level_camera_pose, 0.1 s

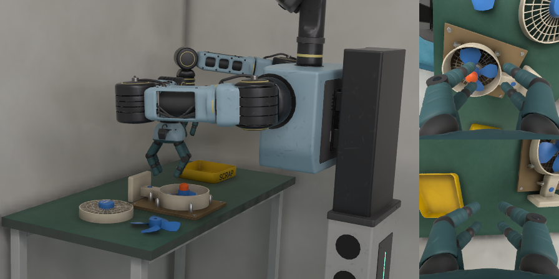R -65 355 2083, 0 100 0, -51 0 -86, 26, tips 19 -21 131, 19 21 131, -19 21 131, -19 -21 131. L -95 423 1843, 0 100 0, -98 0 19, 40, tips 18 28 131, 19 -28 131, -19 -28 131, -19 28 131. Base. Camera 532, 1 18 98, 100 -4 0
R484589771500600500449500414026t500500500i500500500m500500500r500500500 L476606711500600500402500519040t500500500i500500500m500500500r500500500 B500500500

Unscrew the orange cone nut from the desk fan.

Rr500501500 L488609717501600500426500567040t500501500
